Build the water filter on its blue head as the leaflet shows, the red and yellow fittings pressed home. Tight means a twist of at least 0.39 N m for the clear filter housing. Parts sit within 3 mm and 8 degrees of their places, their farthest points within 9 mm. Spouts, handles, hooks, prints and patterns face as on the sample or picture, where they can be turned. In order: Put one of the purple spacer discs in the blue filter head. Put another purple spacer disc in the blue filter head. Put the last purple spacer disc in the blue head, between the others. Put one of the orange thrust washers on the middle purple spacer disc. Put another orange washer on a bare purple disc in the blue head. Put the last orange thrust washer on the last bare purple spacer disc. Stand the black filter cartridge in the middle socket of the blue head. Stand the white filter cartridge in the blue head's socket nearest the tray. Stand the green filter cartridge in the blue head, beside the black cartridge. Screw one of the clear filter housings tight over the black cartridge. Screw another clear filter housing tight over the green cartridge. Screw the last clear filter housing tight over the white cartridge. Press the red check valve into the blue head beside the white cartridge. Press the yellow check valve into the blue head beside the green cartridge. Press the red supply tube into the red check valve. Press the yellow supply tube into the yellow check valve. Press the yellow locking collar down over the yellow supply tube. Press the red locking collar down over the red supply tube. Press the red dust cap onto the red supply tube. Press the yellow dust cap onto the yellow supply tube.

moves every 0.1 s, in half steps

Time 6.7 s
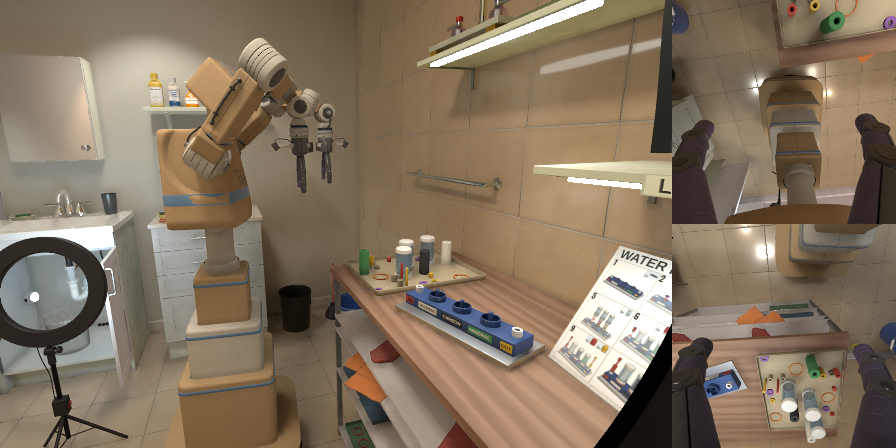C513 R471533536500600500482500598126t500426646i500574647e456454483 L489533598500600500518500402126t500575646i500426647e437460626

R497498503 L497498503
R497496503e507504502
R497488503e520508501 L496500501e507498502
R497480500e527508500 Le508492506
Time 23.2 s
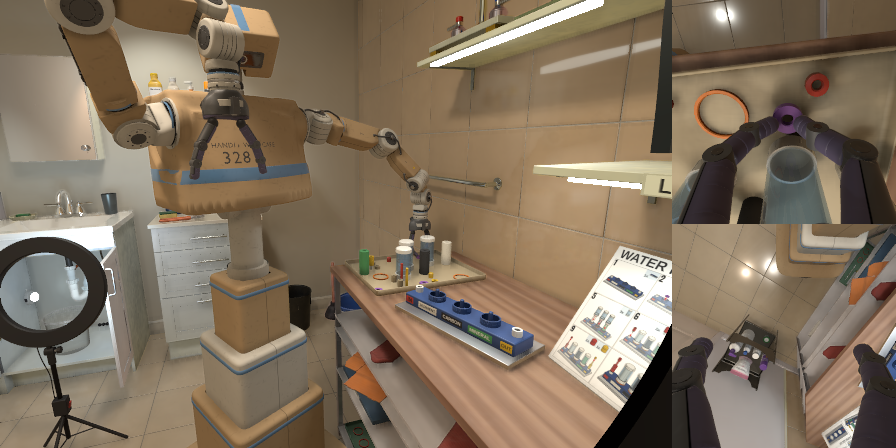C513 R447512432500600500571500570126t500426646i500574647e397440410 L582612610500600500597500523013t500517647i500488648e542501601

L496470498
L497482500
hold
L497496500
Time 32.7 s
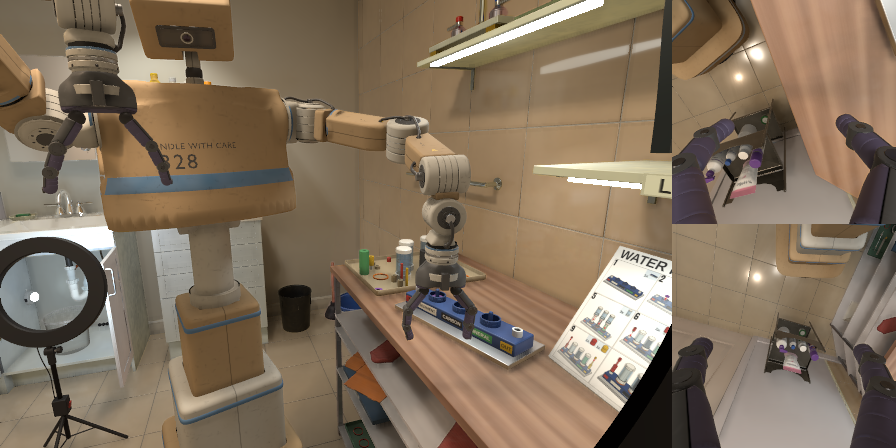C513 R416512386500600500586500552126t500426646i500574647e363440375 L547592413500600500600500499094t500556646i500445647e538499461

hold
hold
hold
hold
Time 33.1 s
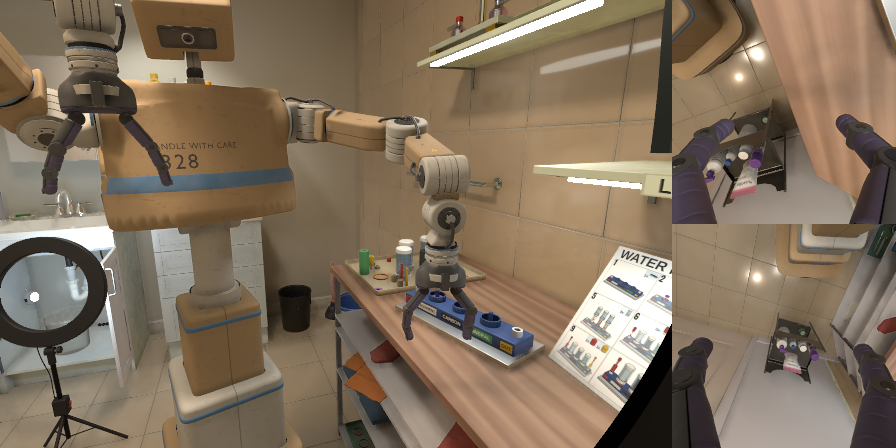C513 R416512385500600500586500552126t500426646i500574647e363440375 L547592412500600500600500499094t500556646i500445647e538499460

hold
L505496512500498500500
L513496523500494500500
L528496544500486500500
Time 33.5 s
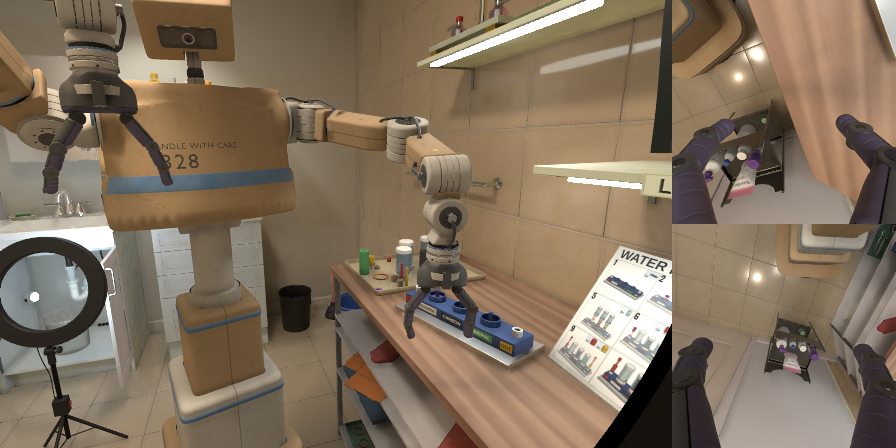C513 R416512385500600500586500552126t500426646i500574647e363440375 L549592414500600500600500500094t500556646i500445647e539499462

L541498562500480500500
L553496576500476500500
L560496583500474500500
L562496589500472500500
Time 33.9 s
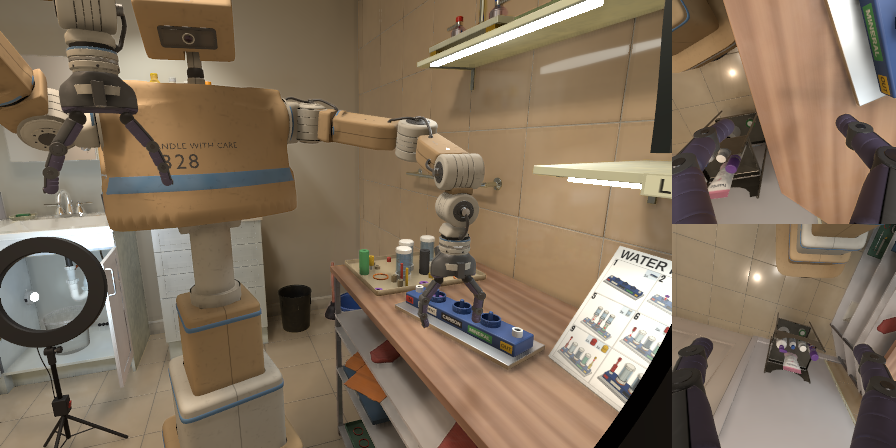C513 R416512385500600500586500552126t500426646i500574647e363440375 L559592428500600500599500516094t500556646i500445647e547499475

L561498588500472500500
L560498586500472500500
L560496586500472500500
L561498585500474500500
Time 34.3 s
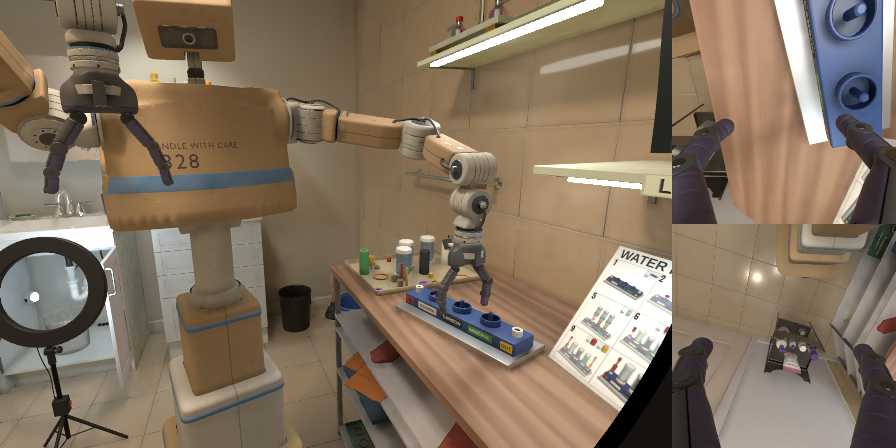C513 R416512386500600500586500552126t500426646i500574647e363440375 L572592446500600500593501536094t500556646i500445647e552498490

L560502583502474499500
L553506576502476499500
L541510562500480500500
L526516541500486500500
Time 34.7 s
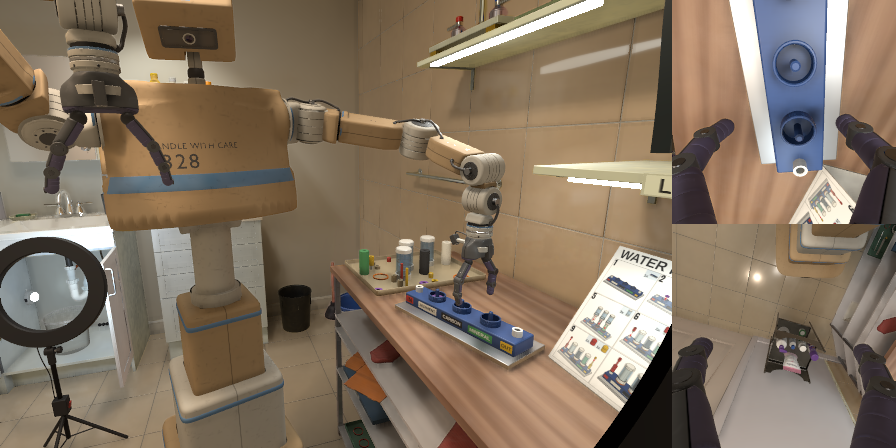C513 R416512386500600500586500552126t500426646i500574647e363440375 L584594461499600500586501551094t500556646i500445647e553499497

L510518518
L501510504500498497500
hold
hold
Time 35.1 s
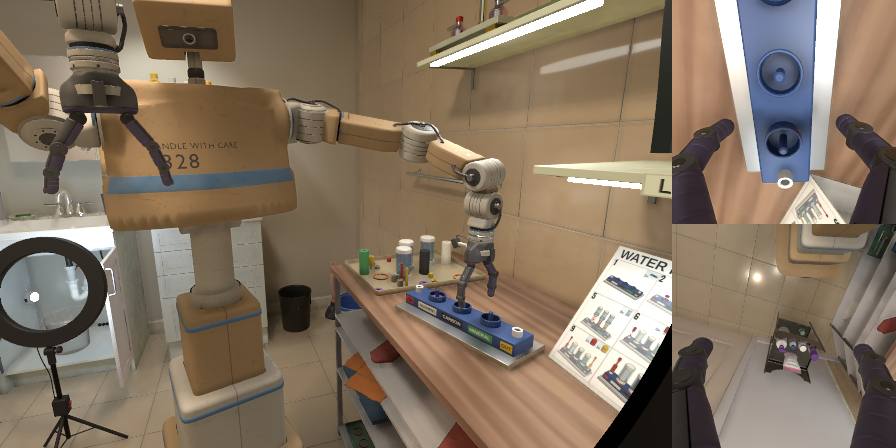C513 R416512385500600500586500552126t500426646i500574647e363440375 L586597463500600500584500554094t500556646i500445647e552501498

hold
hold
hold
L495496497
hold
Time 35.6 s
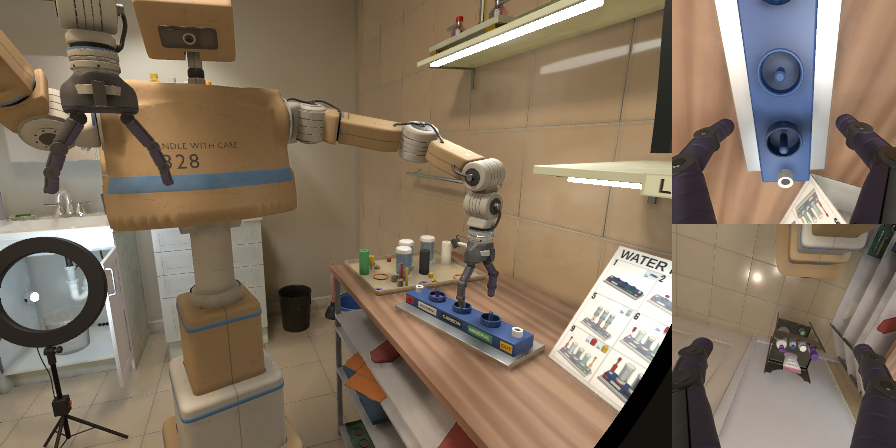C513 R416512386500600500586500552126t500426646i500574647e363440375 L586597463500600500584500554094t500556646i500445647e552501497

hold
hold
L496504501
L496516501
L496532501
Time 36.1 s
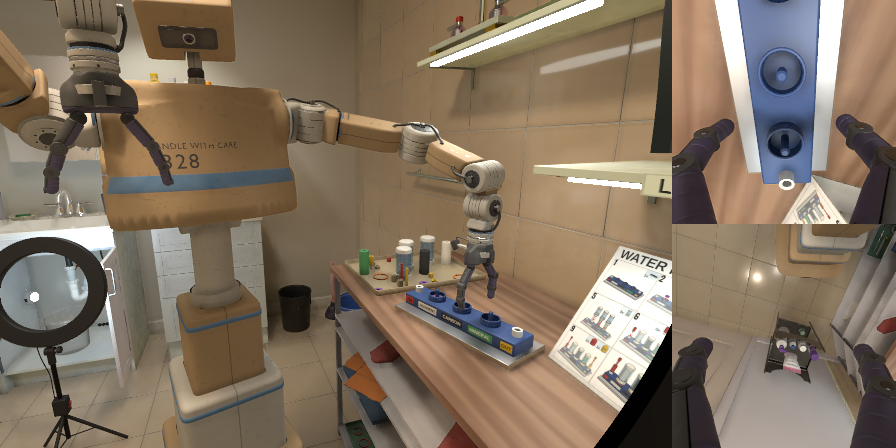C513 R416512386500600500586500552126t500426646i500574647e363440375 L585598463500600500584500554094t500556646i500445647e552502497

L496542501
L497546500
L496546501500500500500
L496536501
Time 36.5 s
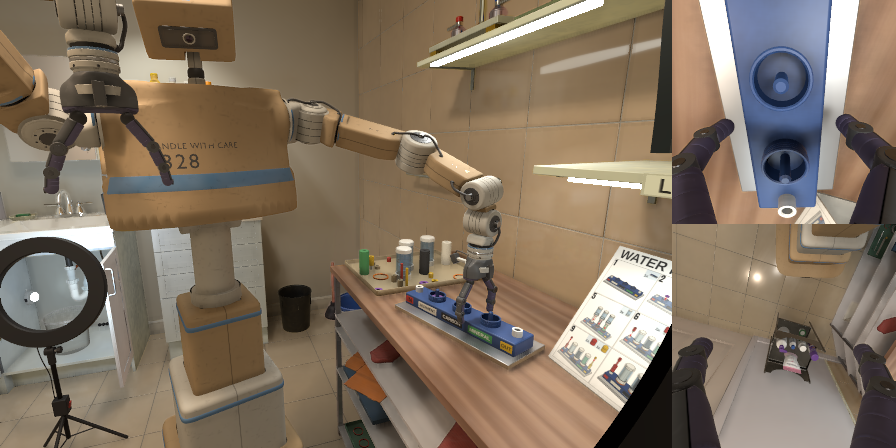C513 R416512385500600500586500552126t500426646i500574647e363440375 L585608463500600500584500554094t500556646i500445647e550508491

L496524501
L498508501
hold
hold
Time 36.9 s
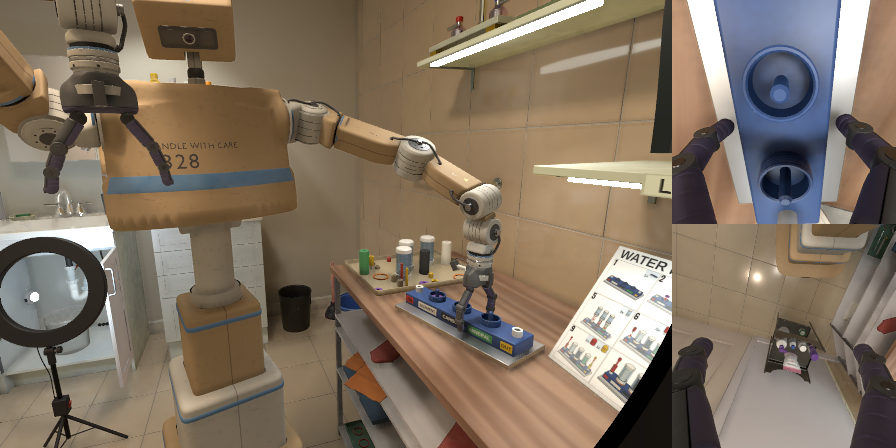C513 R416512386500600500586500552126t500426646i500574647e363440375 L586612463500600500584500554094t500556646i500445647e548511489

L494496502t500495500i500504500
hold
hold
Lt500498500i500504500
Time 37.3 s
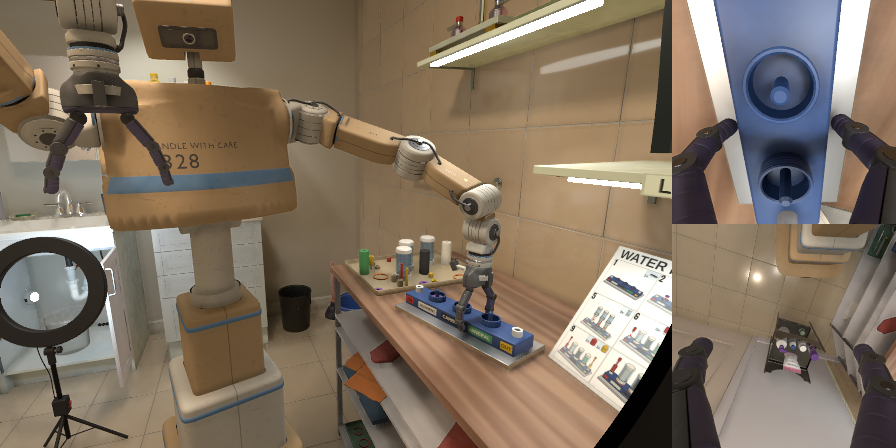C513 R416512386500600500586500552126t500426646i500574647e363440375 L585612463500600500584500554087t500552646i500448647e548511489

Lt500498500i500504500
Li500504500
Lt500497500i500504500
Lt500497500i500504500
Lt500497500i500504500
Lt500497500i500504500
Lt500497500i500499500
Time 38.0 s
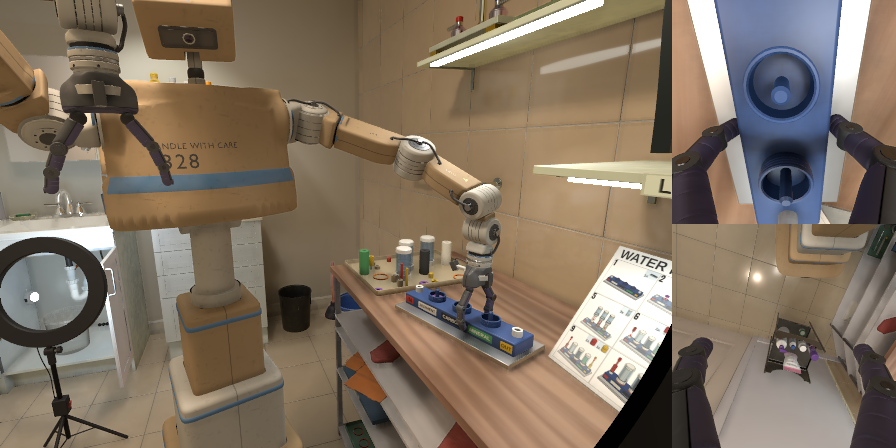C513 R416512385500600500586500552126t500426646i500574647e363440375 L585612463500600500584500554075t500547646i500455647e548511489

Lt500497500i500499500
Lt500501500i500501500
Lt500488499i500521497
Lt500475496i500540491
Lt500465491i500552482
Li500550483
Lt500463490i500552481
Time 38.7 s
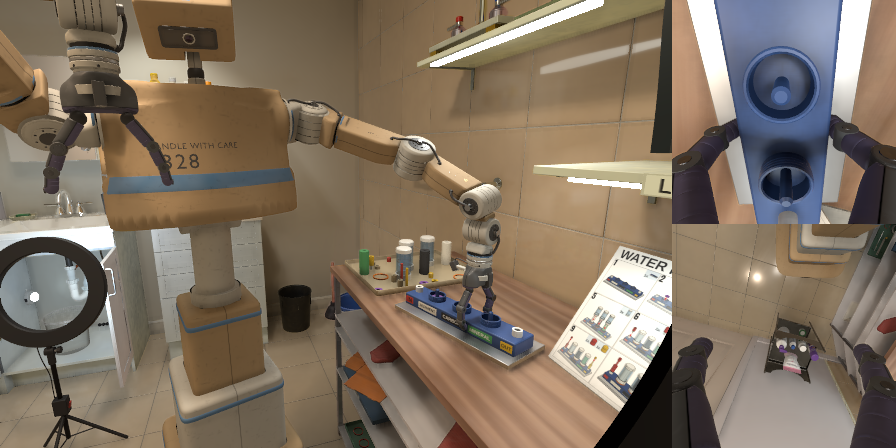C513 R416512385500600500586500552126t500426646i500574647e363440375 L585612463500600500584500554070t500544646i500457646e548511489

hold
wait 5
L490494501500504500500
L483494499500510500500
L470494497500518500500
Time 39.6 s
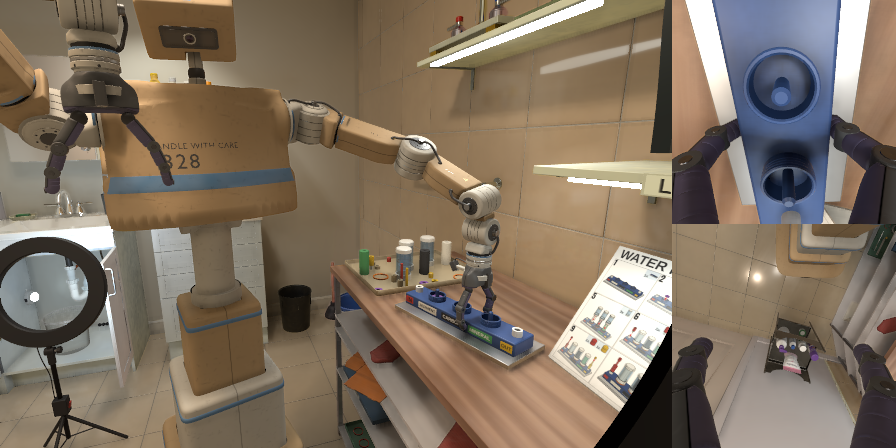C513 R417512385500600500586500552126t500426646i500574647e363440375 L585612463500600500586500551070t500545645i500459646e549510490

L458494492500524500500
L448494490500530500500i500548482
L447492491501532502500i500545484
L452494494501528502500
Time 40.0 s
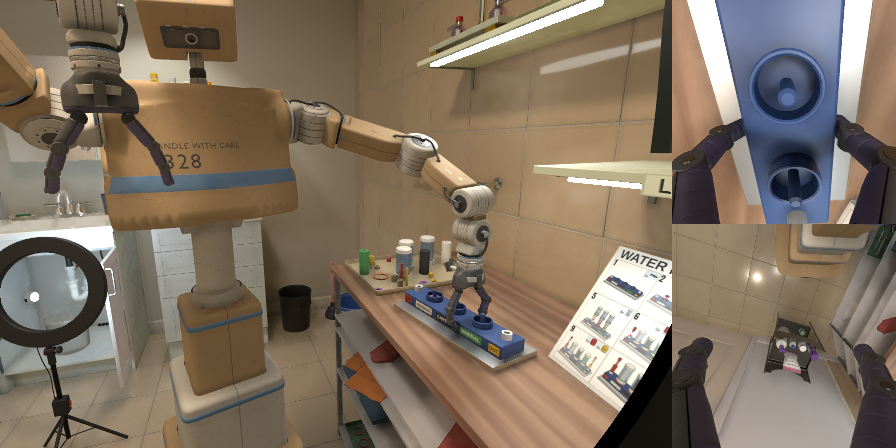C513 R417512385500600500586500552126t500426646i500574647e362440375 L578612460500600500592500539070t500549645i500462646e550509495

L463494498501524502500t500468495i500535490e502492499
Lt500489500i500513498
Lt500501500i500499500
L487494501t500503500i500497500
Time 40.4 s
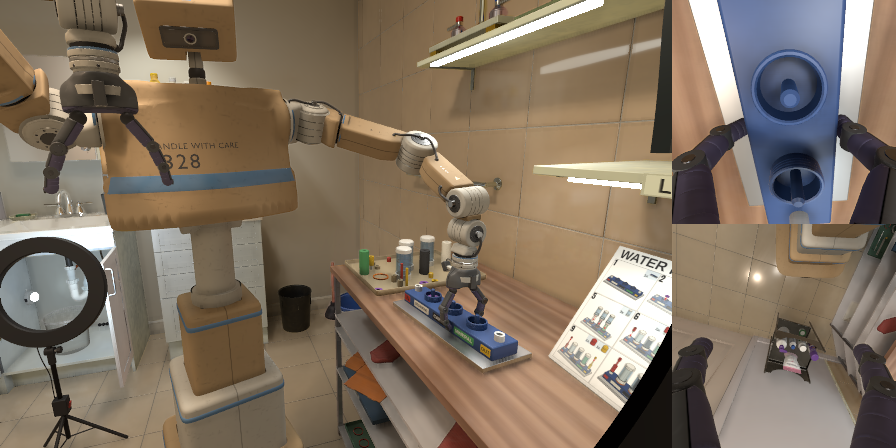C513 R416512386500600500586500552126t500426646i500574647e362440375 L576612460500600500594500533074t500552645i500462647e551507496

Lt500503500i500494500
Lt500505500i500486500
Lt500503501i500488500
Li500492500
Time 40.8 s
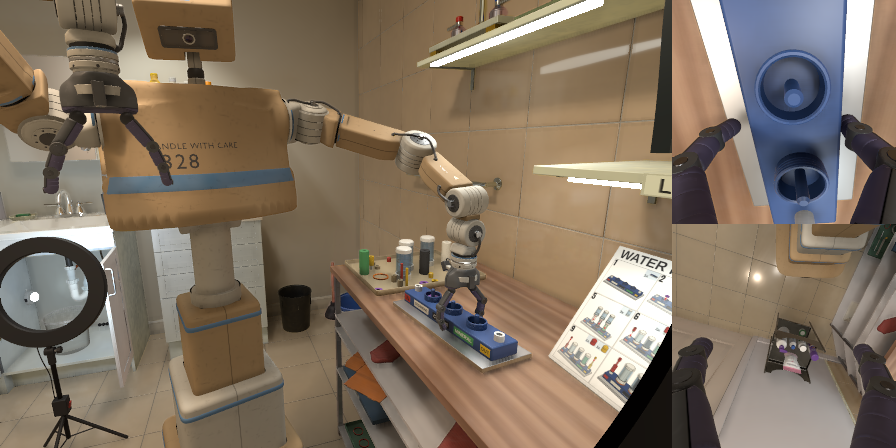C513 R416512385500600500586500552126t500426646i500574647e363440375 L575612460500600500595500531091t500558646i500450647e550507495

Lt500498501
Lt500494500
Lt500494500
Lt500495500
Lt500496500
Lt500495500
hold
L496492501t500495500
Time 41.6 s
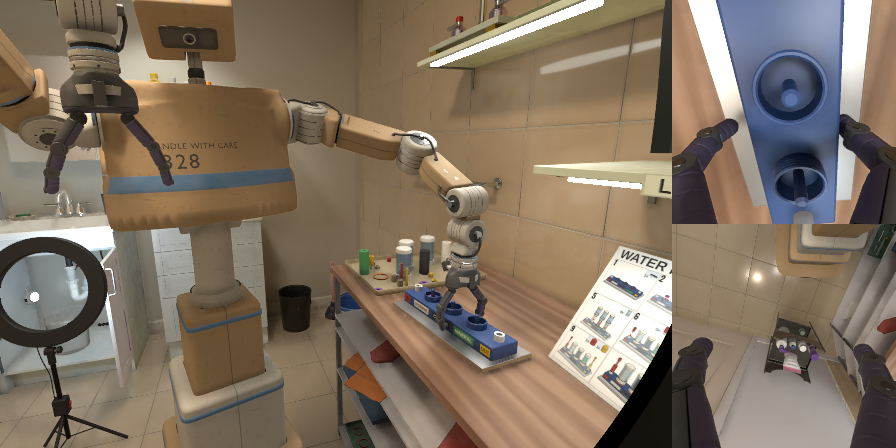C513 R416512386500600500586500552126t500426646i500574647e363440375 L575612460500600500595500531088t500554646i500449647e550507495

L494482502t500494500
L495468507500502500500t500497500i500506500
L494448521500504500500t500499500i500512500
L493436538500506500500i500512500
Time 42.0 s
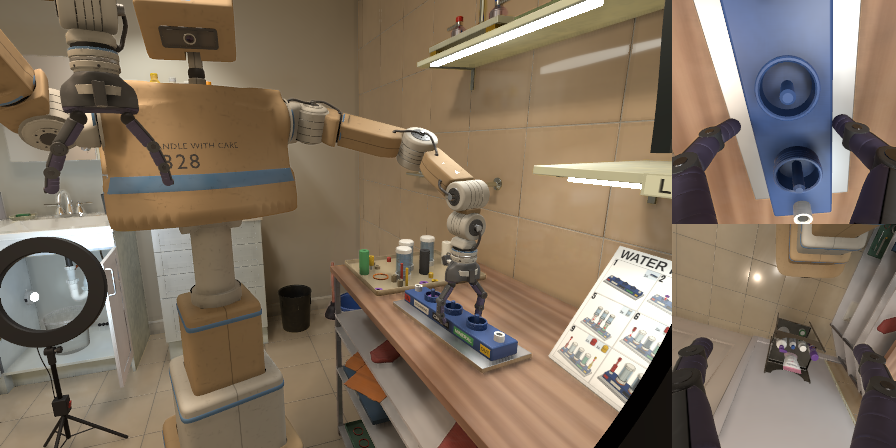C513 R417512385500600500586500552126t500426646i500574647e363440375 L575608461500600500596500530085t500553646i500451647e552504499

L494440556500506500500i500512500
L494454563500506500500i500512500
L497464569500508500500i500512500
L495472571500508500500i500512500
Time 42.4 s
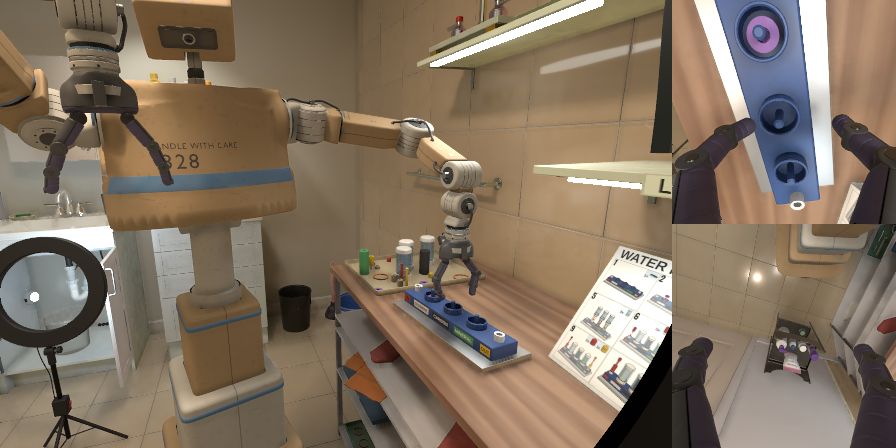C513 R416512386500600500586500552126t500426646i500574647e363440375 L574597474500600500597500524068t500553646i500468647e553497514

L495478573500508500500i500512500
L495482573500508500500t500492500i500504499
L494484578501508502500t500479499i500518494
L494486578501508502500t500487500i500505500
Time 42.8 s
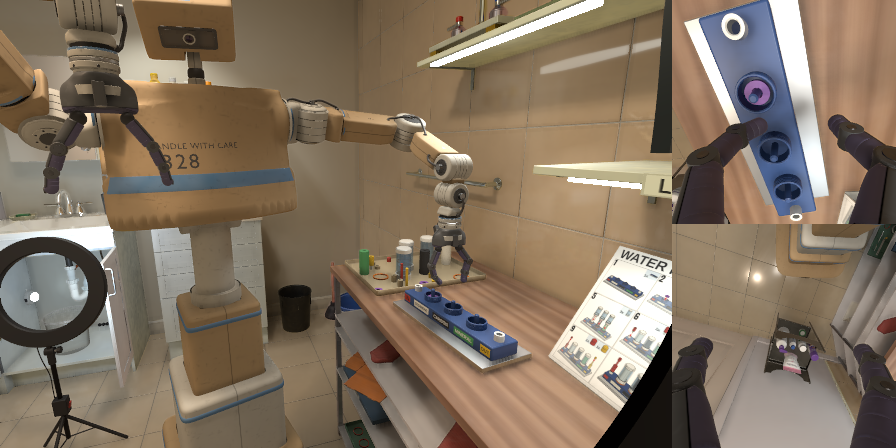C513 R416512386500600500586500552126t500426646i500574647e363440375 L574594489500600500598500519050t500545646i500479646e550493527

L494490575500508500500t500488500
L494492575500508500500t500489501
L495494576500506500500t500488500
L495494576500508500500t500488500
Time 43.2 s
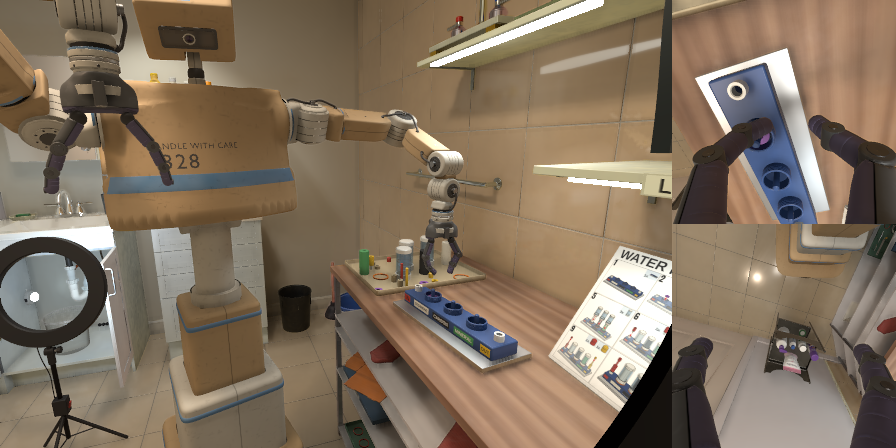C513 R416512386500600500586500552126t500426646i500574647e363440375 L573593505500600500599500514030t500529646i500482647e545490538

L495496573500508500500t500495499i500507498
L495498576500508500500t500485494i500525489
L495502576500506500500t500497500i500501500
L495504576500508500500t500490498i500510496e481494530
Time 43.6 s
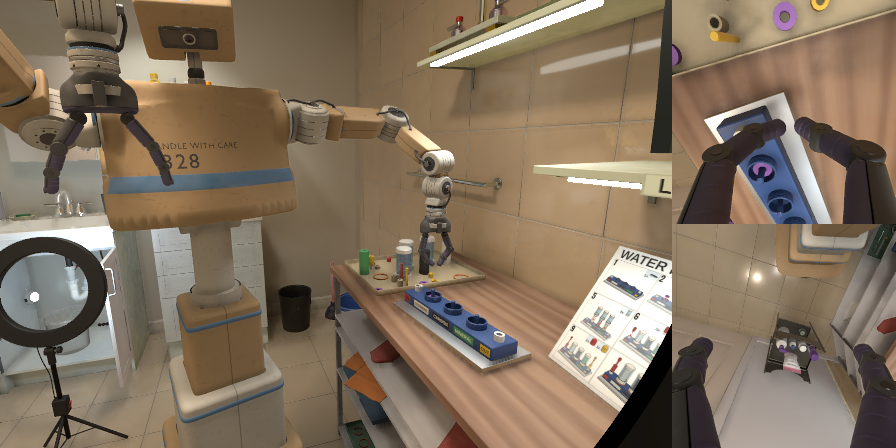C513 R416512386500600500586500552126t500426646i500574647e363440375 L573593518500600500600500509007t500518643i500494642e541486546

L494508575500508500500t500503503i500485505
L495512573500508500500
L495520571500508500500
L494528566502506499500
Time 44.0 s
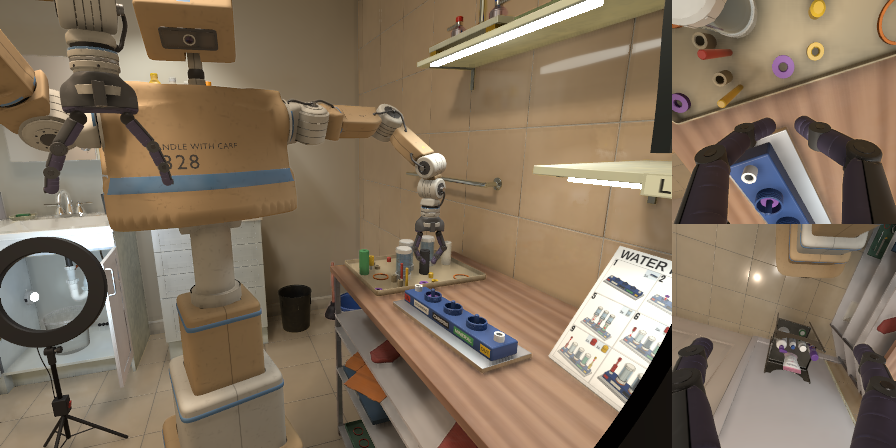C513 R416512386500600500586500552126t500426646i500574647e363441375 L572595533499600500600501503016t500518645i500485646e538485550

L495540555500506497500i500498501
L496548541499506498500
L497546524
L497532508
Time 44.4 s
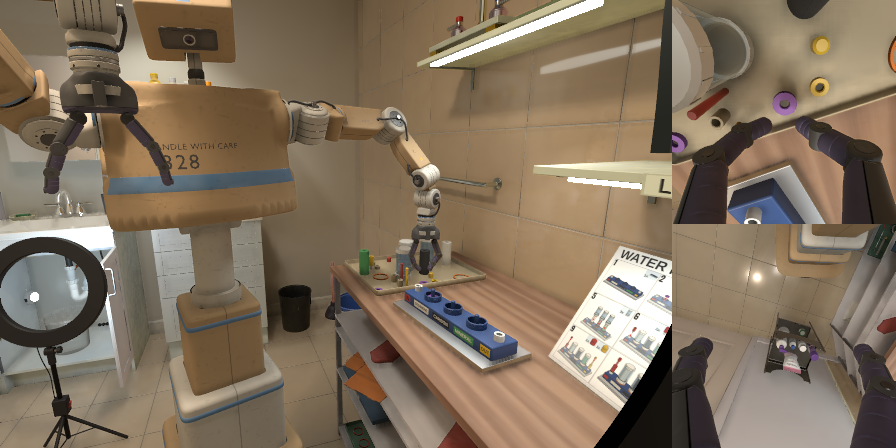C513 R416512386500600500586500552126t500426646i500574647e363441375 L572606544499600499600501498021t500519646i500481647e540489547

L497516503
hold
R496498501
hold
hold
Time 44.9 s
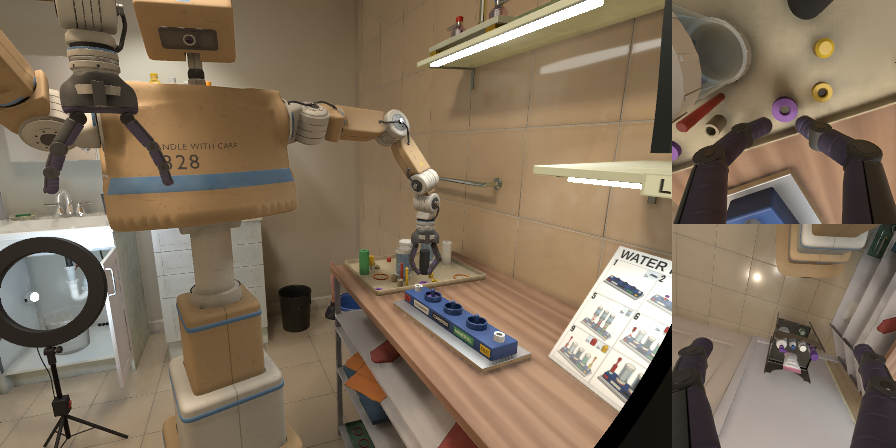C513 R416512386500600500586500552126t500426646i500574647e363441375 L572608544500600500600500499021t500519646i500481647e541490545

hold
L499498498
hold
L499498498
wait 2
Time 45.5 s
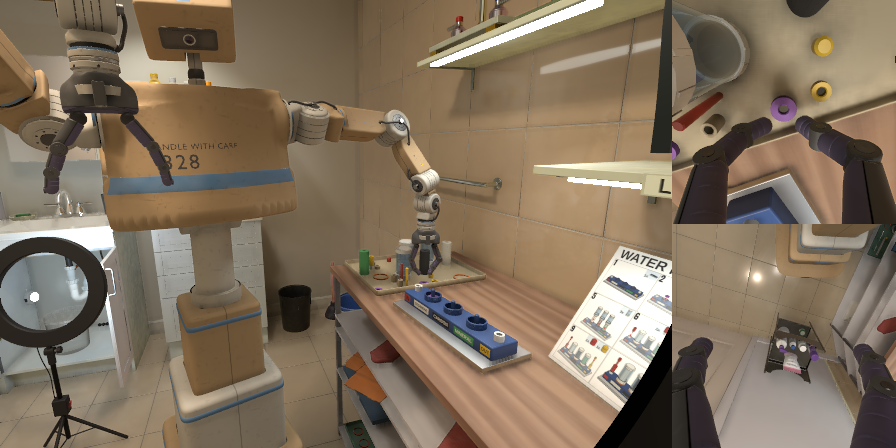C513 R416512386500600500586500552126t500426646i500574647e363441375 L572609544500600500600500499021t500519646i500481647e541490545

hold
L497506500
L497516500502500499500
L497524500
L497526503
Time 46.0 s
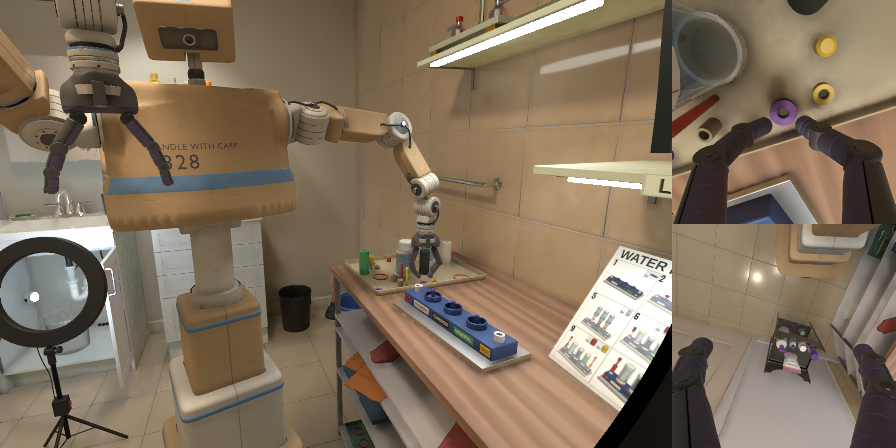C513 R416512385500600500586500552126t500426646i500574647e363441375 L572612544500600500600500499021t500519646i500481647e543492543

L497522503
L498516501
L497506500500500500500
L496500501
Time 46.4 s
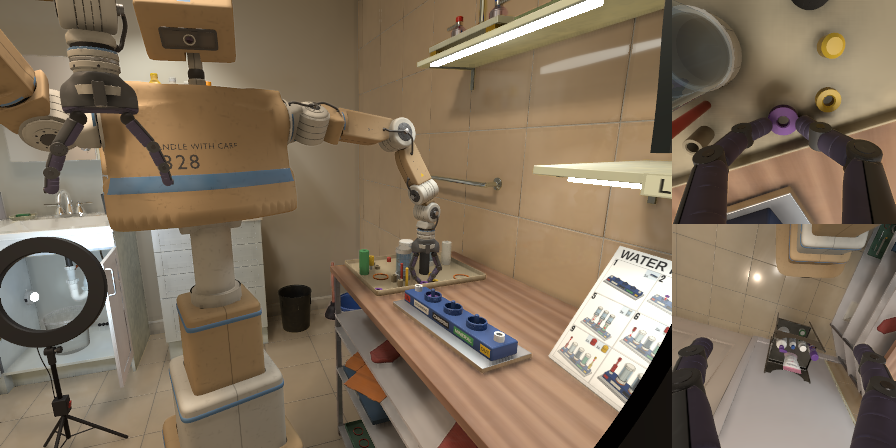C513 R416512385500600500586500552126t500426646i500574647e363441375 L572616544500600500600500498020t500519646i500482647e545495539

hold
Lt500496500i500505500
hold
Lt500496500
Lt500495500i500506500
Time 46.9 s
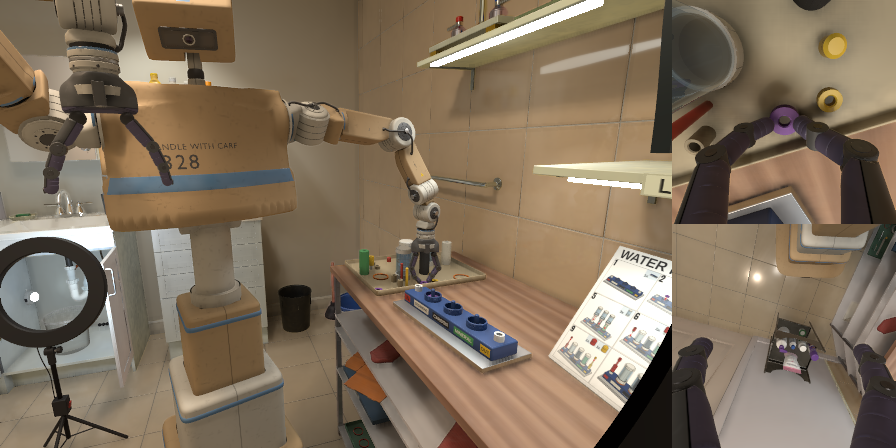C513 R416512385500600500586500552126t500426646i500574647e363441375 L572616544500600500600500499016t500516646i500483647e545495539

Lt500495500
Lt500495500i500507499
Lt500500499i500508499
hold
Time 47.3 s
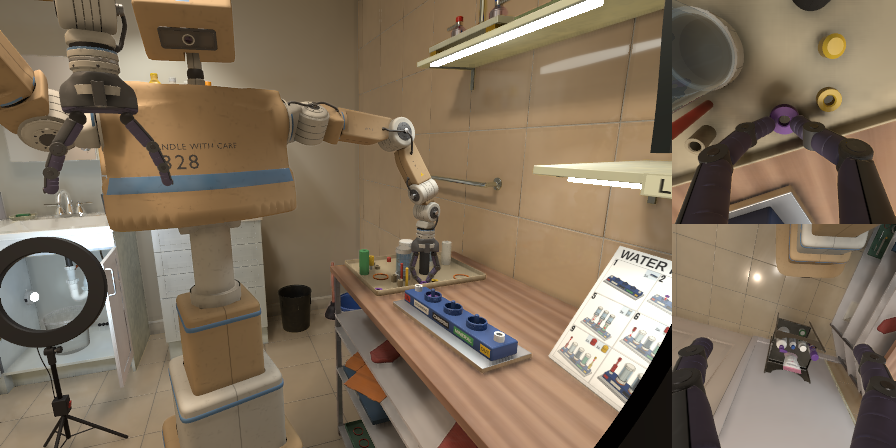C513 R416512385500600500586500552126t500426646i500574647e363441375 L572615544500600500600500499013t500514647i500484648e544495539

Lt500496499i500506498
Lt500492498i500510496
Lt500488496i500514493
Li500516493
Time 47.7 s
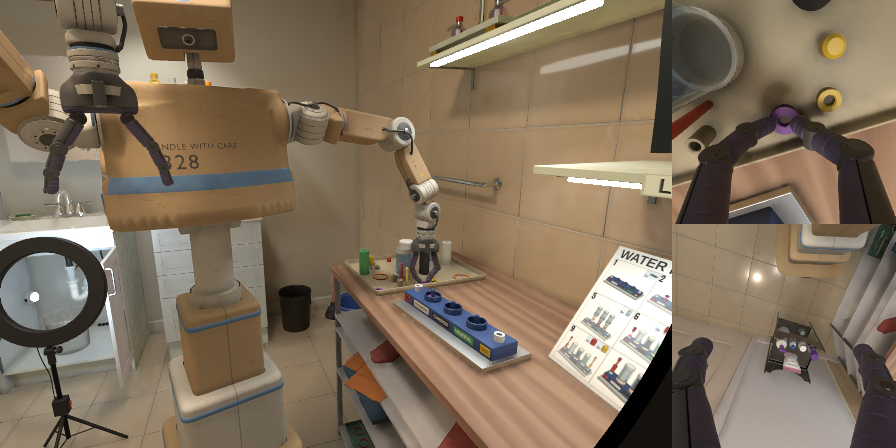C513 R416512385500600500586500552126t500426646i500574647e363441375 L572616544500600500600500499013t500514646i500484647e545495539

hold
Lt500489496
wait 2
L497496500
L497490500
L497476500
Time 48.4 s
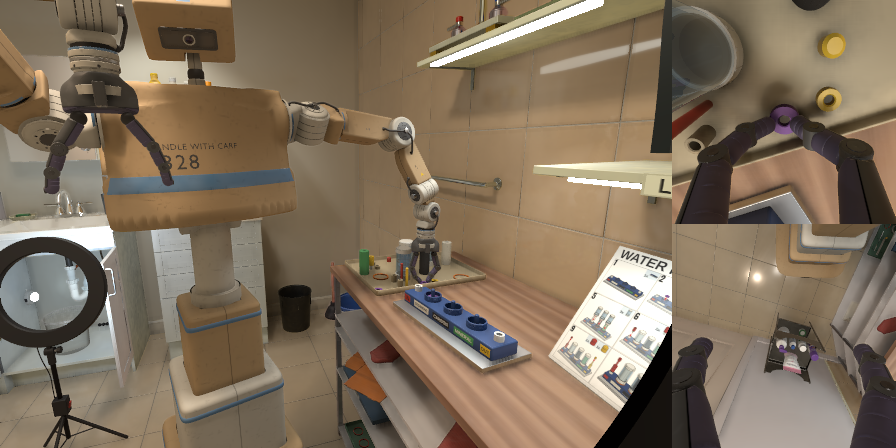C513 R417512386500600500586500552126t500426646i500574647e363441375 L572615544500600500600500499013t500514647i500484647e544495540

L497464500
L497464500
L497470500
L497482500
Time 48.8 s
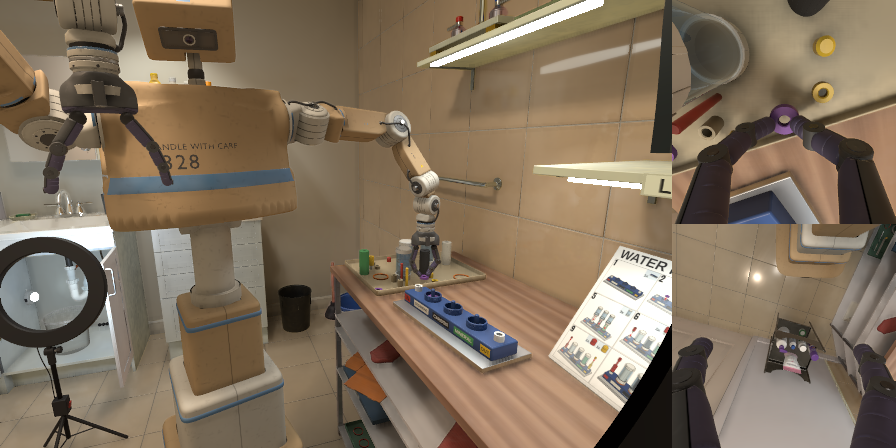C513 R416512386500600500586500552126t500426646i500574647e363441375 L572609544500600500600500498013t500514647i500484647e542490545

hold
hold
L498496501
L499494498
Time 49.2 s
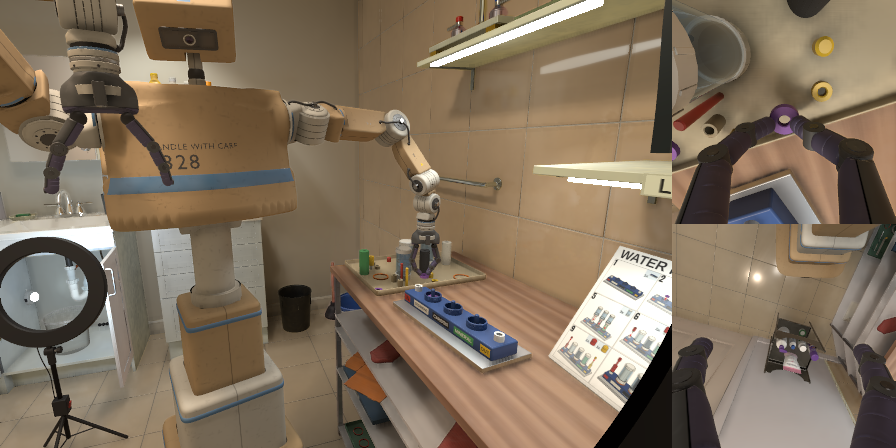C513 R416512385500600500586500552126t500426646i500574647e363441375 L572609544500600500600500498013t500514647i500484647e541490545

L499488493
L500482482
L501474459
L503470434
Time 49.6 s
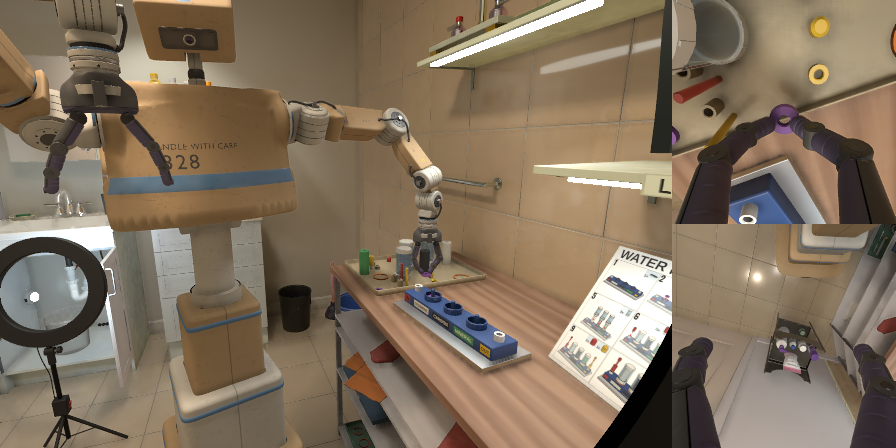C513 R416512386500600500586500552126t500426646i500574647e363441375 L572606540500600500600500499013t500514647i500484647e541489546

L506470413
L508472403
L508474394
L508476394
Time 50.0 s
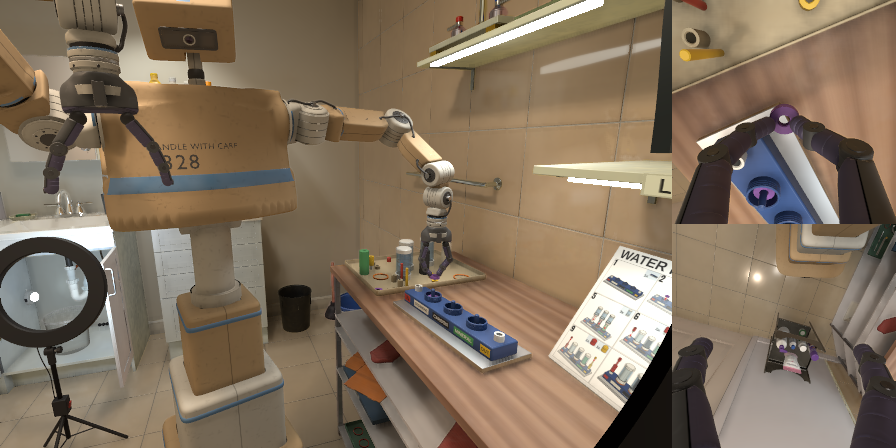C513 R416512385500600500586500552126t500426646i500574647e363441375 L575600518500600500600500499013t500514647i500484647e543490542

L507478396
L507478396
L507480396
L507480396
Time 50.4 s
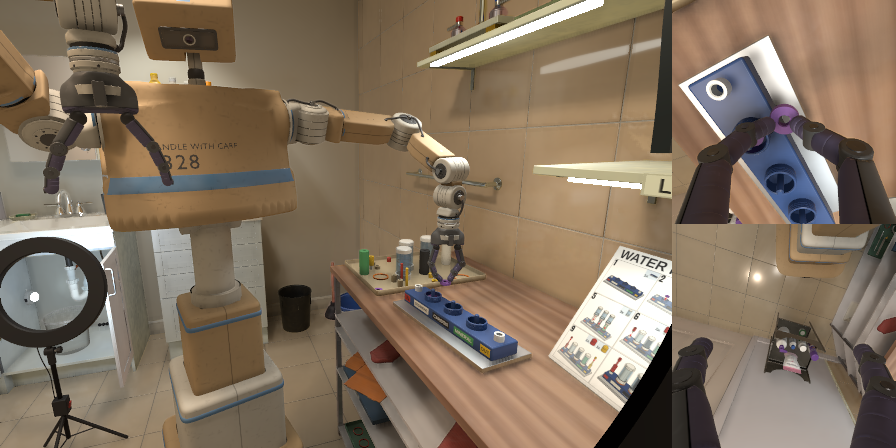C513 R416512385500600500586500552126t500426646i500574647e363441375 L577596496500600500600500499013t500514647i500484647e548493531

L508482394
L507482393e523510411
L507482396500498500500
L508482394
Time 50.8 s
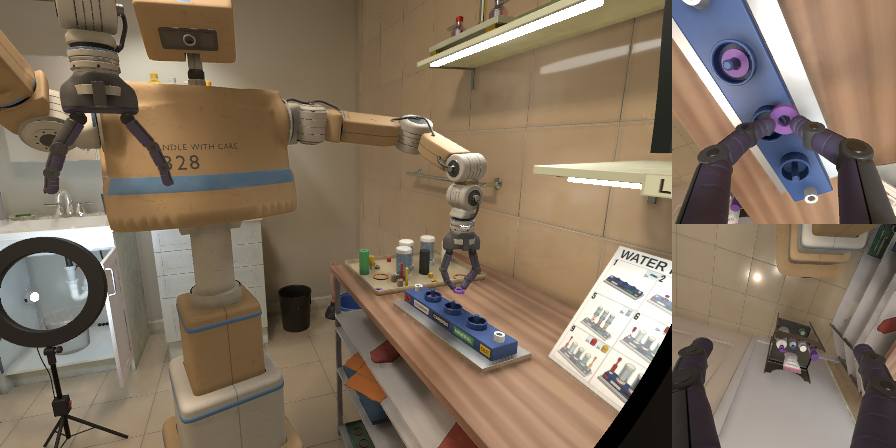C513 R416512385500600500586500552126t500426646i500574647e363441375 L579593474500600500600500499013t500514647i500484647e553495515

L507486398
L507488398
L506492413
L503498431
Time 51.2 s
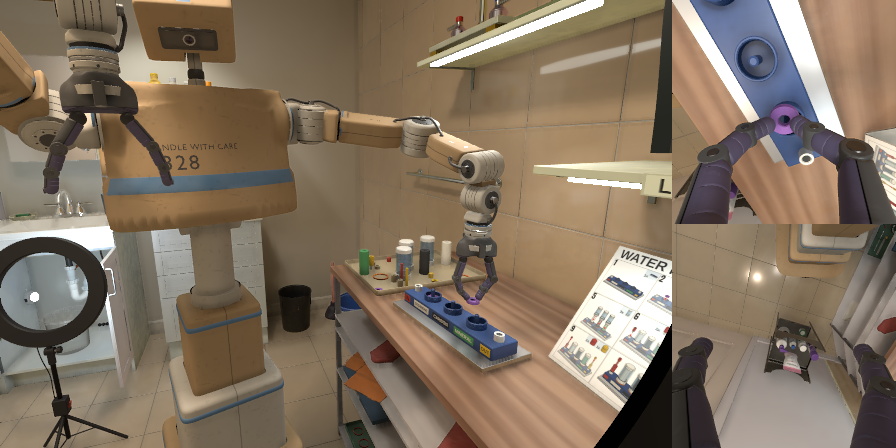C513 R416512385500600500586500552126t500426646i500574647e363441375 L581592455499600500600501500013t500514647i500484647e553497495

L500508457
L498514483
L499510498
hold
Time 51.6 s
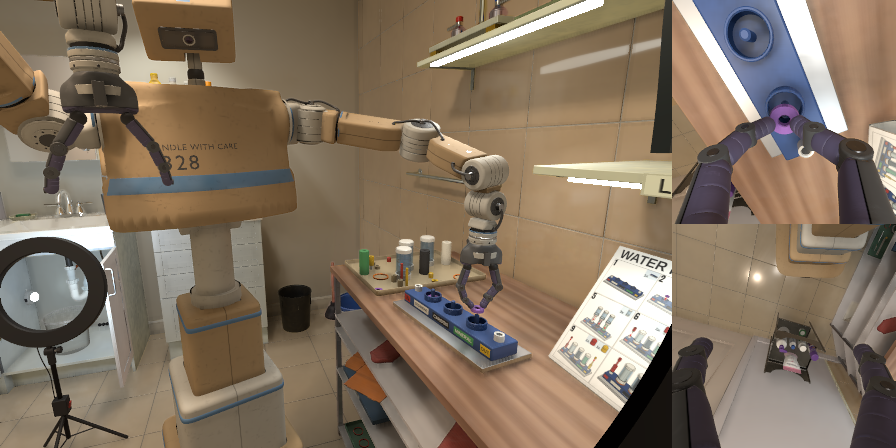C513 R416512386500600500586500552126t500426646i500574647e363441375 L581594451499600500600501499013t500514647i500484647e551499488

hold
L496496501
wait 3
L494496502
hold
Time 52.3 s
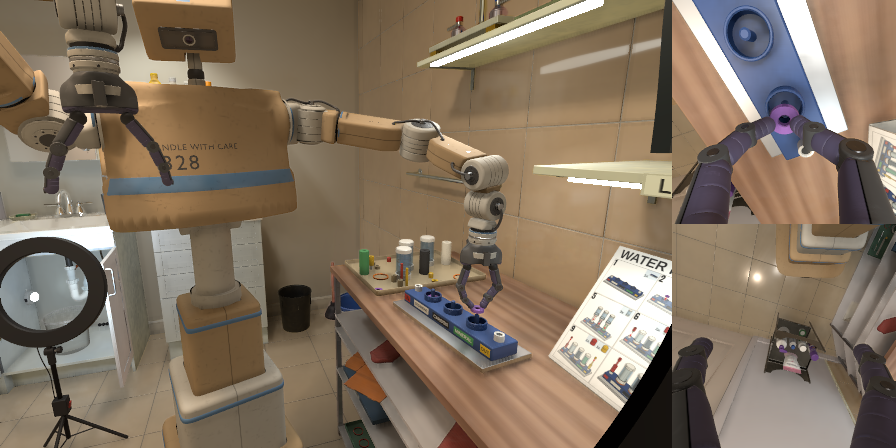C513 R416512385500600500586500552126t500426646i500574647e363441375 L581594451500600500600500499013t500514647i500484647e551499488

hold
hold
L497502503
L498508501
L498512501
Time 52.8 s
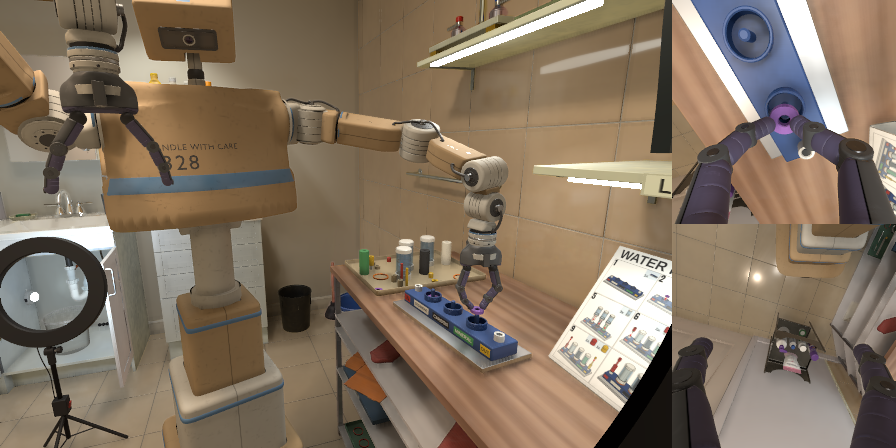C513 R416512385500600500586500552126t500426646i500574647e363441375 L581596451500600500600500499013t500514647i500484647e551500488

L496514501
L496518501
L496520501499500498500
L496518501
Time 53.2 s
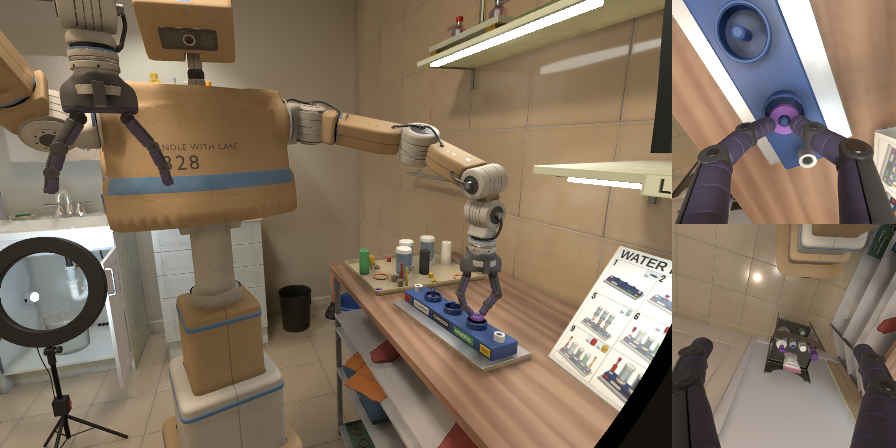C513 R416512385500600500586500552126t500426646i500574647e363441375 L581600451500600500600500499012t500514647i500484647e550503486

L496514501
L497506503t500494497i500511495
L497500503t500502499i500502498
Lt500507499i500495499
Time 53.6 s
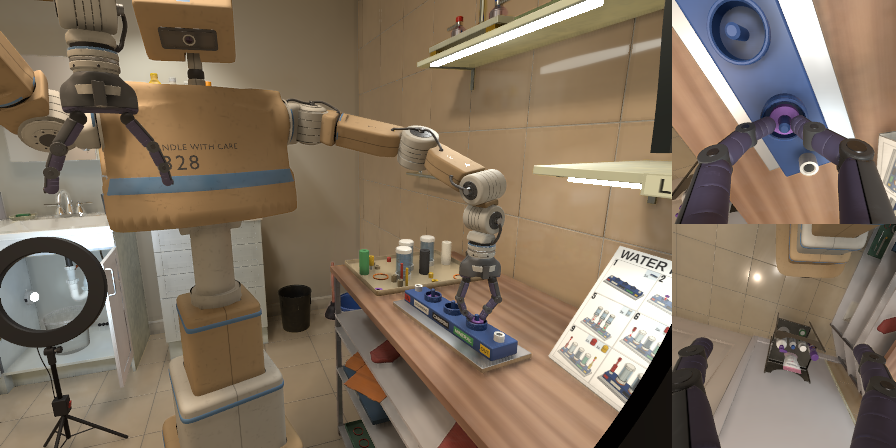C513 R416512385500600500586500552126t500426646i500574647e363441375 L581602451500600500600500499013t500514646i500485647e550504485

Lt500508500i500494500
Li500493500
Li500497500
hold
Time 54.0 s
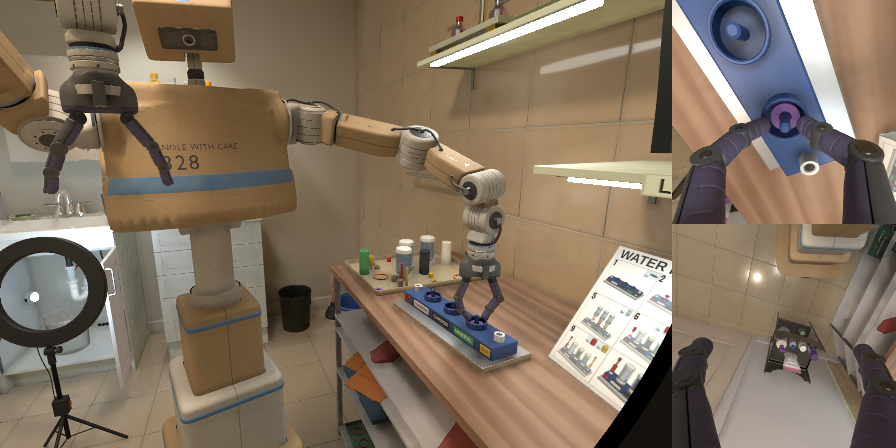C513 R416512385500600500586500552126t500426646i500574647e363441375 L581602451500600500600500499024t500520646i500479646e550504485

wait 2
Lt500503501
Lt500504501
R496490501e502492499 L496488501e496496490
R496476501e503476500 L496474501e495488491
R496462501e503464500 L496460501t500501500e492478491
